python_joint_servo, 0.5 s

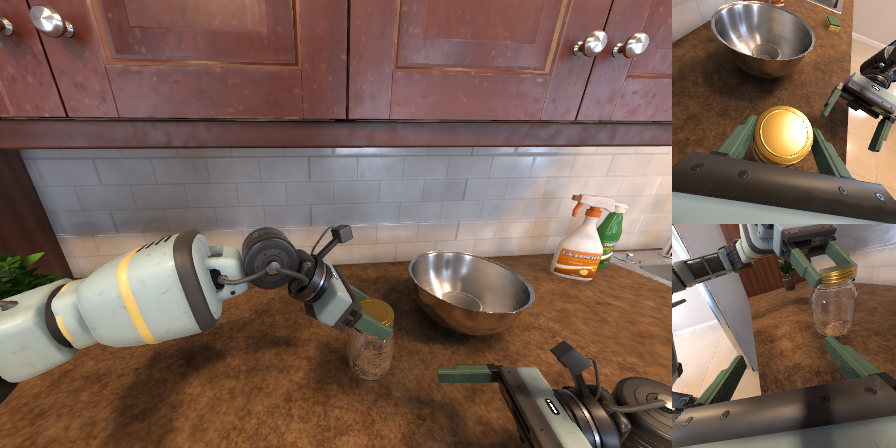R joints 43 80 -30 129 -30 33 -81, 403 -192 993, 24 95 -21, 97 -25 1, 110. L joints 120 19 -83 91 -80 48 -9, 536 -105 1057, 13 -75 -65, -98 -19 1, 72. Torso joints 399. Camera 210 -9 1345, 93 -10 -34, -10 -99 0
right.servo_j([0.758, 1.402, -0.527, 2.245, -0.530, 0.572, -1.410])
right.gripper.move(0.110)
left.servo_j([2.098, 0.333, -1.455, 1.594, -1.389, 0.844, -0.151])
left.gripper.move(0.072)
torso.move(0.399)

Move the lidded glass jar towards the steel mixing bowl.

right.servo_j([0.757, 1.403, -0.526, 2.246, -0.528, 0.572, -1.412])
left.servo_j([2.112, 0.182, -1.488, 1.159, -1.488, 0.816, -0.069])
left.gripper.move(0.062)
